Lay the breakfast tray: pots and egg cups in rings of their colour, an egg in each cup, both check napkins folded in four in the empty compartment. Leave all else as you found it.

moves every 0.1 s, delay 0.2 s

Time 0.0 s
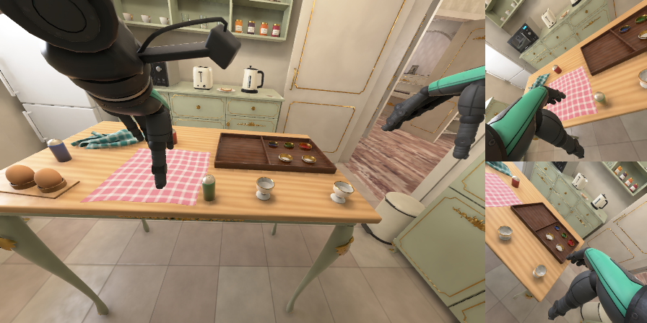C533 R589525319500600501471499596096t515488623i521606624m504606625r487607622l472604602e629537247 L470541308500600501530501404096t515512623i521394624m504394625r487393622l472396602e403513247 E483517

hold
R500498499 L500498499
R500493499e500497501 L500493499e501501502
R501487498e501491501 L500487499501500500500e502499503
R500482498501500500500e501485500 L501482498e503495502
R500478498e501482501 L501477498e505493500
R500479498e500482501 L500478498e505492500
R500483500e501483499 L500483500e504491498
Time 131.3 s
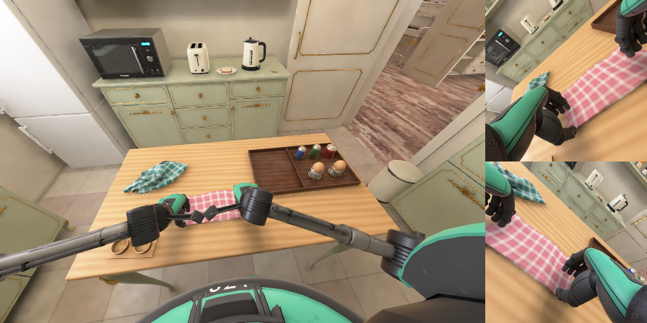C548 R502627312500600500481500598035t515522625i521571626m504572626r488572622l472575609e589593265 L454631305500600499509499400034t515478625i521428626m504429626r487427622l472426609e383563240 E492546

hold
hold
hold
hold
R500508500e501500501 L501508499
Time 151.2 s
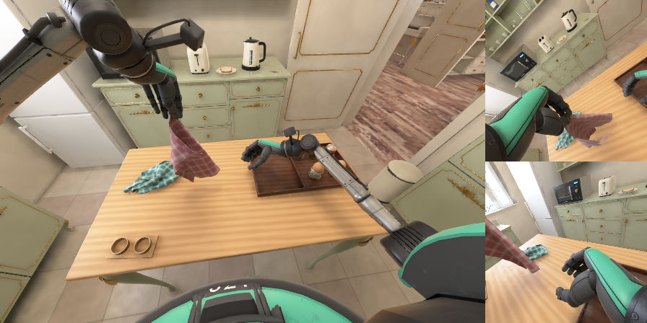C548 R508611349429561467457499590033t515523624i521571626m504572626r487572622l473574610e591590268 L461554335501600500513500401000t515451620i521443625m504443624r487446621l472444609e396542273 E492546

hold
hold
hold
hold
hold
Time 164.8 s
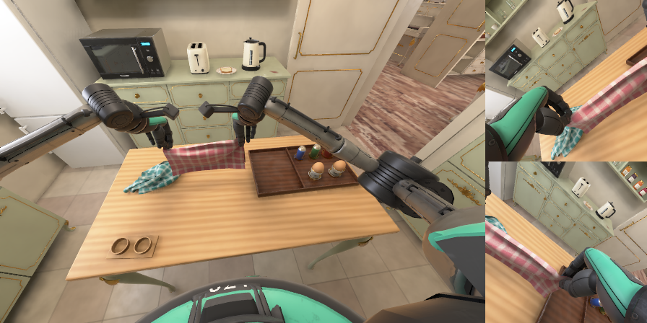C548 R501587351500600500482500598000t514539625i517550625m504549625r487547621l473549609e581568297 L442587343500600500508500400000t515450620i521443625m504443624r487446621l472444609e386553257 E492546

hold
hold
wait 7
R500502492499500499500 L500502493498500500500
R501505484497500499500 L501505484497500500500
R501508472495500499500 L501509472495500500500
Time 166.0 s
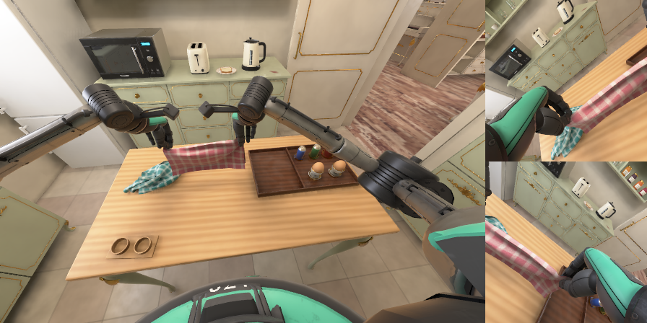C548 R501587350500600500482500598000t514539625i517550625m504549625r487547621l473549609e581568297 L442587343500600500508500400000t515450620i521443625m504443624r487446621l472444609e386553256 E492546

R501510463493500499500 L500511463493500500500
R501513457492500498500 L500513457491500499500
R501514455491500498500e504508493 L501515454490500499500
R502516455489500498500 L502517455489500499500
R503518457487500497500 L503519457487501499500
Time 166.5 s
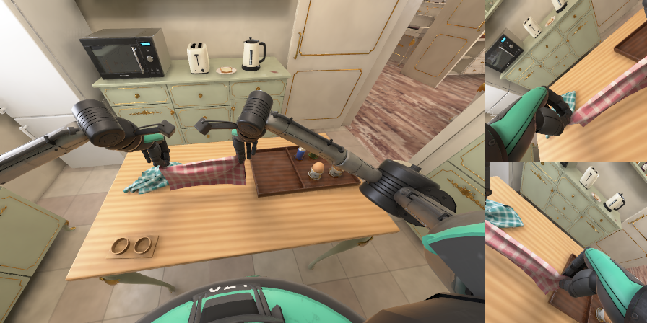C548 R501592333502599489482511598000t514539625i517550625m504549625r487547621l473549609e582572294 L443593326501599489508489401000t515450620i521443625m504443624r487446621l472444609e382552250 E492546

R504520459485500497500e504503496 L504520459485500499500e495497490
R504521464485500497500e508494501 L504522464484500499500
R503527478487500497500e509492502 L503526478487500499500
R501532494490500498500e504499499 L501532494490500499500
R499533509493500499500 L499533509493500500500
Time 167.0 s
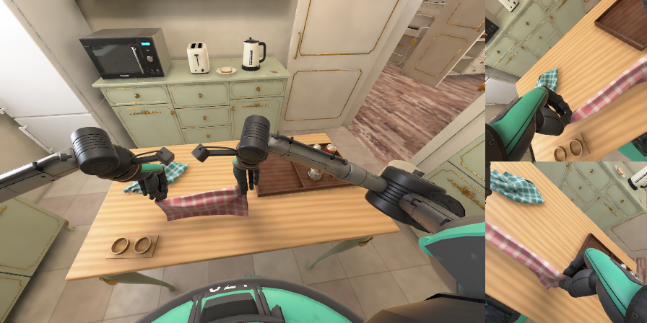C548 R503604311506594466483535592000t514539625i517551625m504549625r487547621l473549609e585573292 L444604304503594465507465407000t515450620i521443625m504443624r487446621l472444609e380552242 E492546

R498531518496500500500 L498531518496500500500
R497528523498500500500 L498528523
R496527524499500500500 L497527525499500500500
R496525526 L497525526
R497524527 L497524527
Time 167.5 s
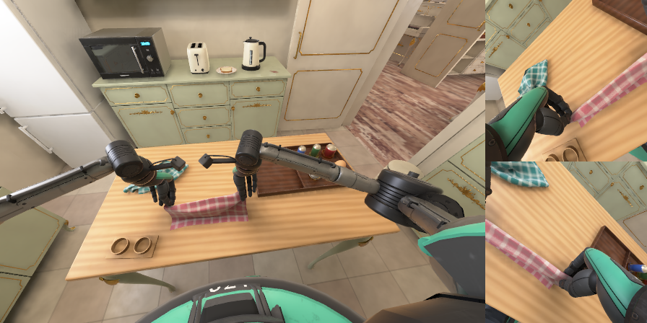C548 R502618318508591458484542589000t514539625i517551625m504549625r487547621l473549609e584575291 L444618310503591458507458410000t515450620i521443625m504443624r487446621l472444609e383557247 E492546

R497523528 L497523527
R497522528 L497522528
R496519528 L496519528502500500500
R496516527502500500500 L496516527
R497513523 L497513522502500500500
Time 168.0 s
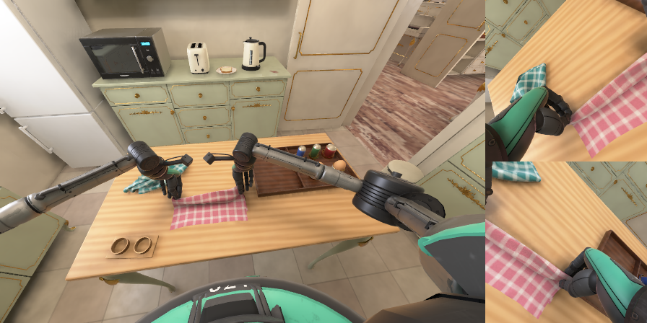C548 R500630332508590458484543589000t514539625i517551625m504549625r487547621l473549609e579576292 L442631324503590457507457410000t515450620i521443625m504443624r487446621l472444609e390564255 E492546

R498510518 L498509517
R499505510 L499505510
R499501503501500501500
L500499500501500500500i500508497
R500500500501500500500 L500499499e498496500
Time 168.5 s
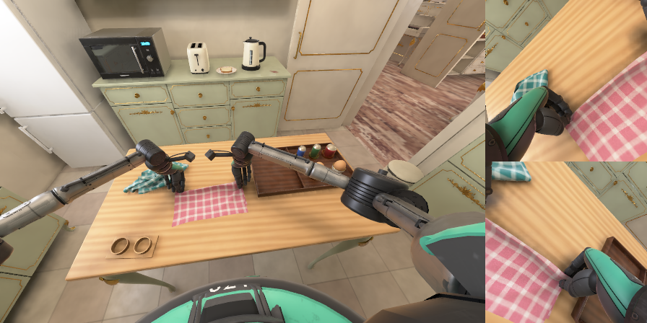C548 R499635341508591459484542589000t514539625i517551625m504549625r487547621l473549609e573577294 L441636333503591459507458409000t515450620i521444625m504443624r487446621l472444609e395567260 E492546

R501500500
hold
hold
Rt503521491m500495497r500501501l500501500 Lt502494498i499507497r500499500l500499500
Rt502511496i503494498m500502499r500508501l498507501 Lt501503501i499501499m500498500r500495501l499495500
Rt501495499i503509500m500510499r499513501l498517501 Lt500517504i500492501m500492501r500492500l500490500
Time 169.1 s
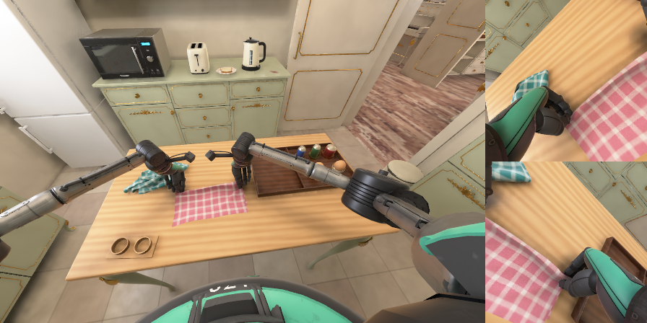C548 R499635341507591460484541590000t514539625i517551625m504549625r487547621l473549609e573577294 L441636333503591459507459409000t515450620i521444625m504443624r487446621l472444609e395566260 E492546

Rt501486500i502517500m500522502r500523501l500520501 Lt500525504i500488501m500489501r500488500l500487500
Rt500484500i501517500m500518501r500516500l501515500 Lm500490501r500489500
Rt500488500i501512500l502507499 Lm500495500r500492500l500493500
Rt500496500m500502499l501503499
hold
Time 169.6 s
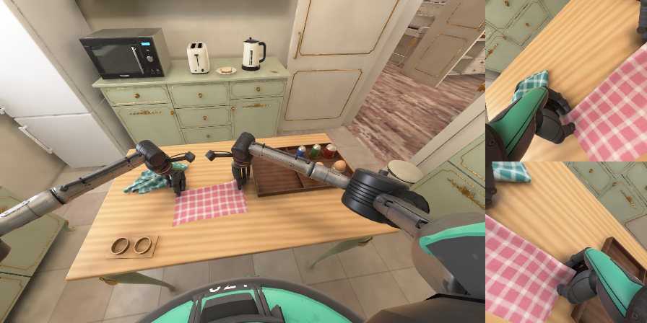C548 R499635341508591460484541590027t515526624i520567626m504569626r487569622l472570610e573577294 L441636333503591459507459409026t515473624i521432626m504431625r487433622l472431609e395566260 E492546

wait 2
R499498502 L500498502
R499493508 L499493508
R498486513 L499486513
R498477514 L498478514
R498469512500499501500t500497500i500503500m500504500r500504499l500504500 L496468512
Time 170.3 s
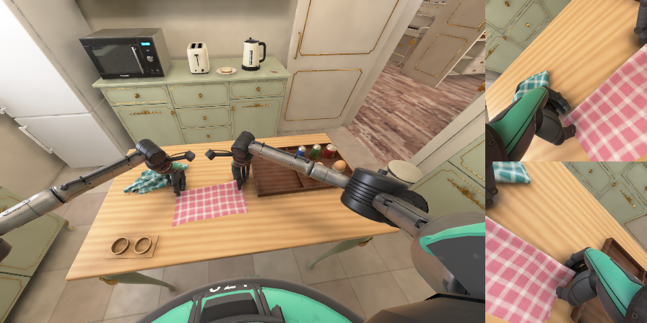C548 R499634342508591460484541590030t515524624i521570625m504569625r487570622l473572609e572576294 L441635335503591459507459409029t515475624i521431626m504431625r487430622l472428609e395566261 E492546

R500465507501497501500t500491500i500509500m500509500r500509499l500509500 L492458508
R500467502503493502500t500486500i500514500m500514500r500514500l500514500 L484452504
R500476499504488503500t500487500i500512500m500512500r501512500l500512500 L473454500
R500486498505484504500 L465461497502501500500
R500492498506482505500r500503500 L465473495508503500500
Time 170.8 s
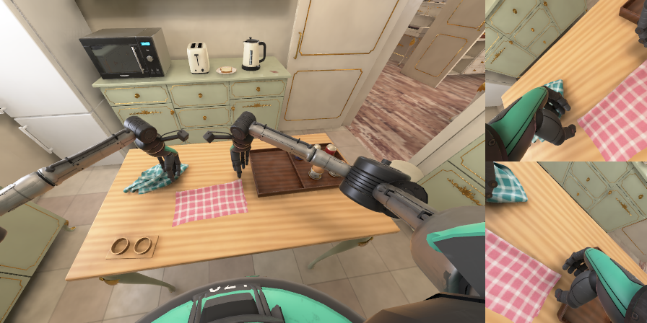C548 R498620347508592462479539590046t515516625i521578626m504578625r487578621l472581609e572571297 L437618340503591459507459409029t515475624i521431626m504431625r487430622l472428609e394560263 E492546

R500493497506482505500 L467484494513505500500
R501492497506482505500 L467491493516506500500
R501492497506483505500 L466493492518506500500e477484457
R501492497506483506500 L466495491518506500500
R501492497506482506500 L468496492516506500500
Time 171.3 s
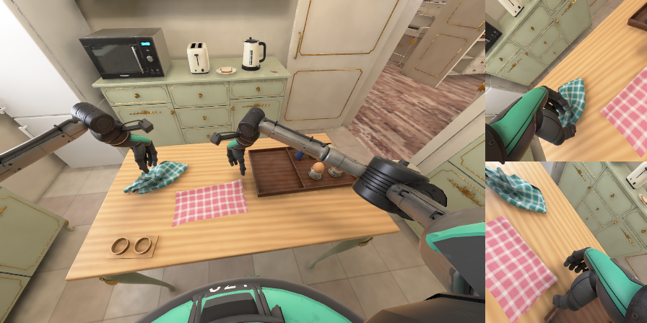C548 R498614346510597476447526581062t515508624i521585625m504585625r487586622l472588609e581570296 L418605338501597477500477403029t515475624i521431626m504431625r487430622l472428609e381552245 E492546

R502492497506482505500 L475497495512505499500
R501492497506482505500 L484498497508503499500
R502492498506483505500 L492500499
R502493498506483505500
R502493497505483505500 L500500500500500500500
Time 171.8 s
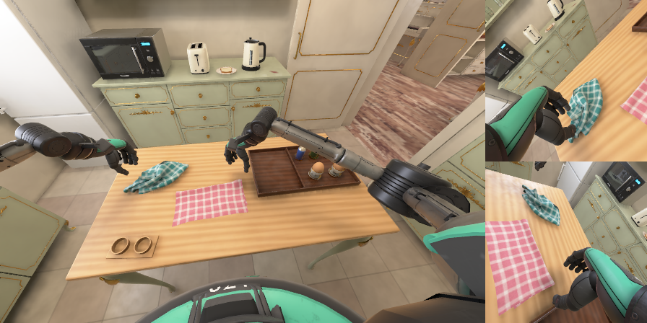C548 R499610345507599490422512562062t515508624i521585625m504585625r487586622l472588609e587570293 L405603336500600500492500400029t515475624i521431626m504431625r487430622l472428609e376546232 E492546

R501493497505484505500
R501494498504488504500
R501497499502492502500
R501499499501496501500
hold
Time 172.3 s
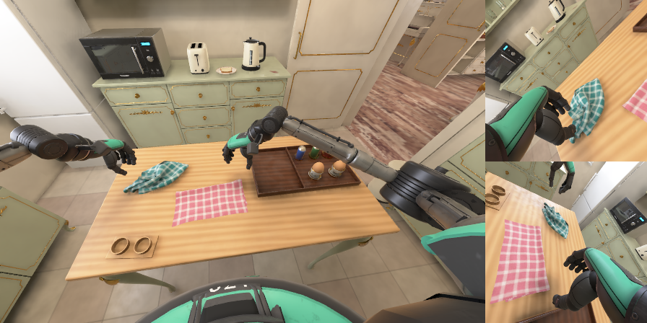C548 R499607345501600499409501541062t515508624i521585625m504585625r487586622l472588609e591569291 L405603336500600500492500400029t515475624i521431626m504431625r487430622l472428609e376546232 E492546

hold
hold
R494501496500497500500
R487503492500493500500
R478505487500488500500
R472507483500484500500
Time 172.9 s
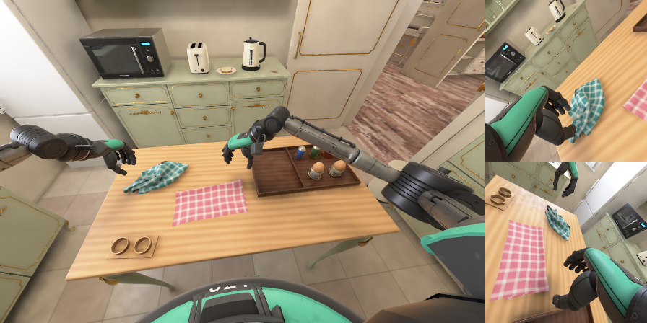C548 R498607344500600500406500535062t515508624i521585625m504585625r487586622l472588609e590570291 L405603336500600500492500400029t515475624i521431626m504431625r487430622l472428609e376546232 E492546

R467507479500482500500
R466508478500481500500
R467509478500480500500
R468511480500480501500
R472514483500481501500
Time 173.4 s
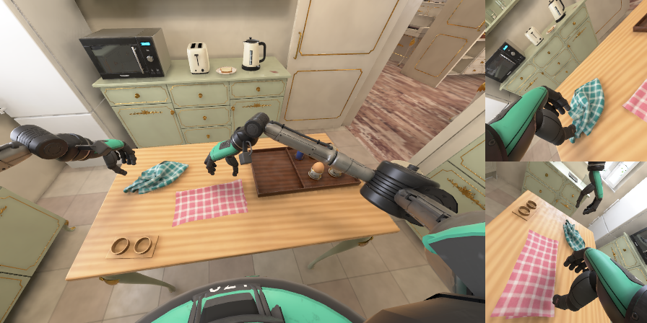C548 R483611334500600500400500507062t515508624i521585625m504585625r487586622l472588609e578573295 L405603336500600500492500400029t515475624i521431626m504431625r487430622l472428609e376546232 E492546

R477519485500483500500
R483528488500490500500e483506500
R488534492
R494533496
R498526498
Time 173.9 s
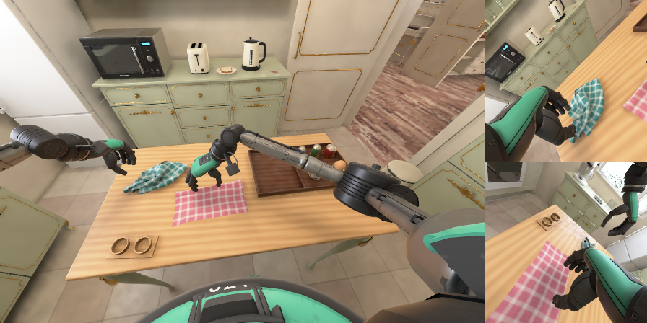C548 R471620327500600500402500480062t515508624i521585625m504585625r487586622l472588609e568575296 L405603336500600500492500400029t515475624i521431626m504431625r487430622l472428609e376546232 E492546

R500515499
R501505500500500500500
hold
hold
R500506499
